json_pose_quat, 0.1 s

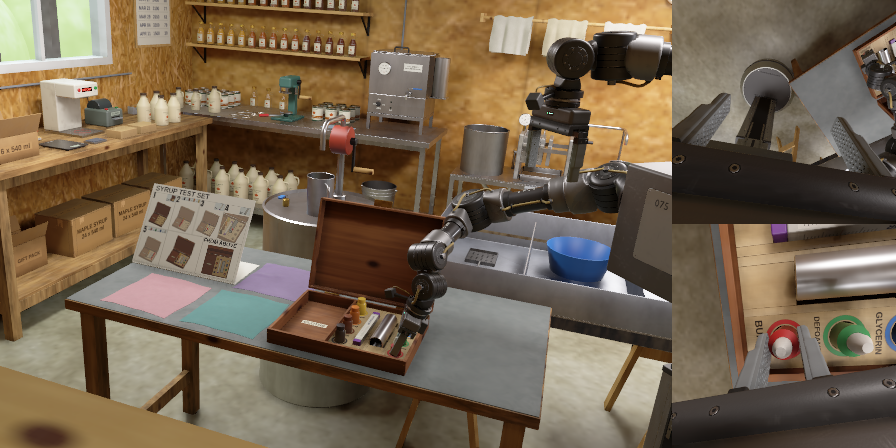R 526 -464 50, 28 -19 -94, -57 -82 0, 29. L 452 -69 653, 0 0 -100, 0 -100 0, 110. Base. Camera 1311 874 924, -38 -87 -32, -92 38 6
{"right": {"position": [0.526, -0.464, 0.050], "rotation": [0.050, 0.940, -0.293, 0.166], "gripper": 0.029}, "left": {"position": [0.452, -0.069, 0.653], "rotation": [0.002, -1.000, 0.001, 0.001], "gripper": 0.110}, "base": [0.000, 0.000, 0.000]}

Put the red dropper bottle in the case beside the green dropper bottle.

{"right": {"gripper": 0.042}, "left": {"position": [0.452, -0.070, 0.654]}}
